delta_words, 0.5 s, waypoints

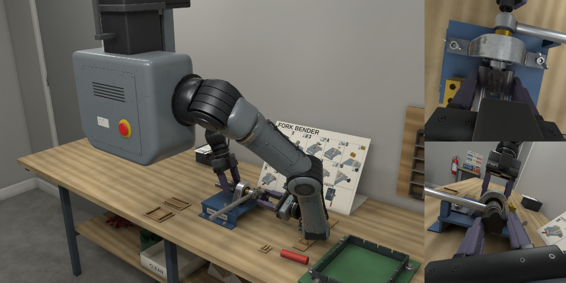R 170 732 1415, -75 0 67, 59 -47 66, 40. L 55 728 1511, 29 92 -25, -67 0 -75, 59. Base. Camera 818, -1 34 94, 100 3 0

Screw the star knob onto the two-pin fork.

R left 2 tipaway 4 tipright 3 close 12 L up 2 tipaway 0 close 12 B500500500
